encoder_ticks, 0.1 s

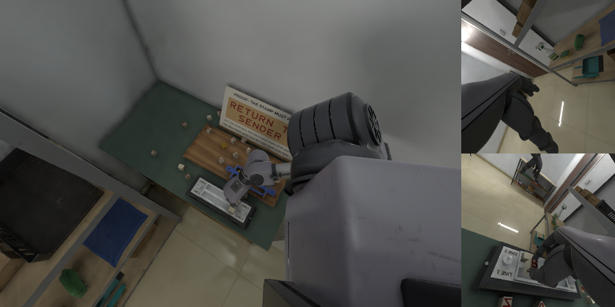R joints -46 15 120 46 -48 -59, 166 -235 891, 2 4 -100, 65 76 4, 5, tips 15 32 124, 22 60 126, 5 45 63, -12 43 56, -28 40 51. L joints -34 4 123 146 57 -149, 276 281 932, -1 34 -94, -92 -37 -12, 96, tips 15 12 123, 26 -105 124, 5 -106 125, -16 -106 122, -40 -102 103. Torso joints 661. Base. Head -83 66. Camera 167 -59 1751, 5 -40 -91, -99 -12 0
1525,2224,3418,2574,1502,1374,5,15,32,124,22,60,126,5,45,63,-12,43,56,-28,40,51,1656,2099,3449,3708,2699,353,96,15,12,123,26,-105,124,5,-106,125,-16,-106,122,-40,-102,103,661,0,0,2048,1101,2798

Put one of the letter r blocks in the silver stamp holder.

1525,2224,3418,2575,1502,1374,0,19,47,119,21,45,120,5,45,63,-12,43,56,-27,39,51,1656,2099,3449,3708,2699,353,96,15,12,123,26,-105,124,5,-106,125,-16,-106,122,-40,-102,103,661,0,0,2048,1102,2798
